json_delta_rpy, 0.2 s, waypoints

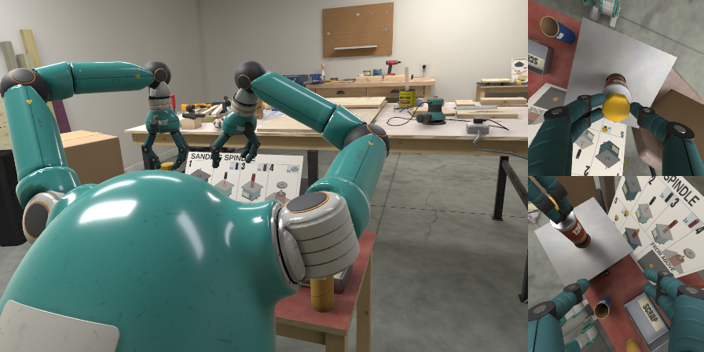R 484 98 1024, 24 40 -89, 86 -51 0, 76, tips 0 -47 146, 12 46 147, -12 46 147. L 460 283 1009, 1 1 -100, -31 95 1, 32, tips 0 27 145, 12 -21 146, -12 -24 146. Base. Camera -422 -381 1279, 88 38 -29, 38 -92 -6

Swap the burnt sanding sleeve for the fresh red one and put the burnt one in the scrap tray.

{"right": {"position": {"x": 0.1, "y": 0.0, "z": -0.3}, "thumb": {"thumb_x": 0.0, "thumb_y": -0.3, "thumb_z": 0.0}, "index": {"index_x": 0.0, "index_y": 0.5, "index_z": 0.0}, "middle": {"middle_x": 0.0, "middle_y": 0.5, "middle_z": 0.0}}, "left": {"position": {"x": 0.9, "y": 0.3, "z": 0.7}, "rotation": {"roll": -0.2, "pitch": -0.4, "yaw": 17.6}, "grip": 0.14, "thumb": {"thumb_x": 0.0, "thumb_y": -5.5, "thumb_z": -1.0}, "index": {"index_x": 0.0, "index_y": 3.5, "index_z": -0.5}, "middle": {"middle_x": 0.0, "middle_y": 4.0, "middle_z": -1.0}}}
